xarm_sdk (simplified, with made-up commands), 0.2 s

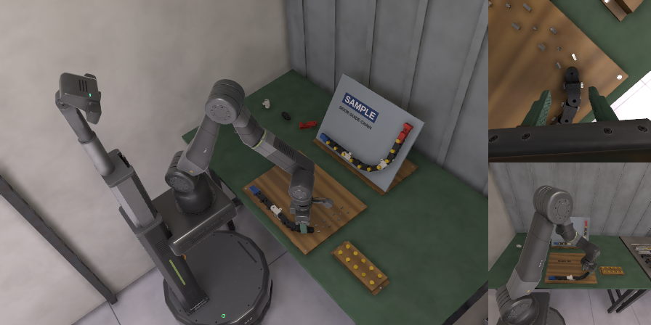R 298 -392 56, 0 0 -100, -71 -70 0, 56. Base. Camera -204 -1047 1393, 29 59 -76, 80 -59 -15
arm.set_servo_cartesian([298.4, -392.0, 56.0, -180.0, 0.2, -45.3])
arm.set_gripper_position(432)
base.move(0.0, 0.0, 0.0)

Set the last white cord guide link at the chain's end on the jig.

arm.set_servo_cartesian([314.1, -362.4, 66.4, -179.9, 0.2, -42.1])
arm.set_gripper_position(460)
